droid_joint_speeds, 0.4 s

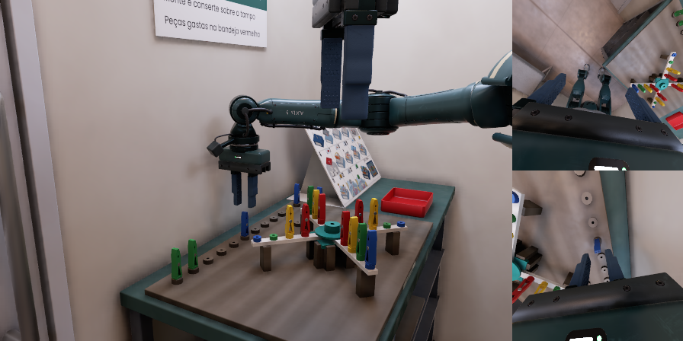R joints 72 56 -67 66 -103 94 -52, 534 -455 106, 0 0 -100, 86 -51 0, 28. L joints 141 13 -117 87 -40 85 -121, 416 34 362, 0 0 -100, 0 -100 0, 110. Torso joints 455. Base. Camera 492 433 387, 2 -97 -23, -100 -1 -1

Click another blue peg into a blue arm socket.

[0.00, -0.02, -0.01, -0.03, 0.00, 0.00, -0.01, 0.75, 0.00, 0.00, 0.00, 0.00, 0.00, 0.00, 0.00, 0.00, 0.000, 0.000, 0.000, 0.000]
